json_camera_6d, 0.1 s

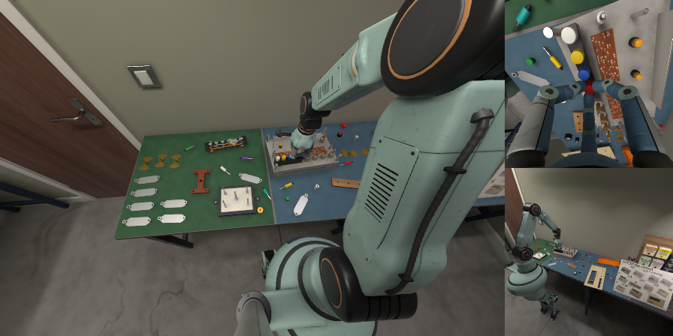R 185 -57 707, 0 51 86, 61 -68 40, 11, tips 0 -13 146, 13 7 146, -10 6 145. Base. Head -5 60. Camera 713, 0 -50 -87
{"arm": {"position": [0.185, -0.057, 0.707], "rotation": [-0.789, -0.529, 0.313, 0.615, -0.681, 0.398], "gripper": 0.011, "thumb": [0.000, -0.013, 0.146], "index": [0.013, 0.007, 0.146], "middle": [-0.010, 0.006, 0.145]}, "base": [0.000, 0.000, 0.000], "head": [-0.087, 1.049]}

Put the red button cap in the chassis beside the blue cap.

{"arm": {"position": [0.185, -0.056, 0.710], "rotation": [-0.789, -0.530, 0.312, 0.615, -0.681, 0.397], "gripper": 0.000, "thumb": [0.000, -0.001, 0.140], "index": [-0.003, -0.002, 0.137], "middle": [0.005, -0.002, 0.136]}, "base": [0.000, 0.000, 0.000], "head": [-0.090, 1.046]}
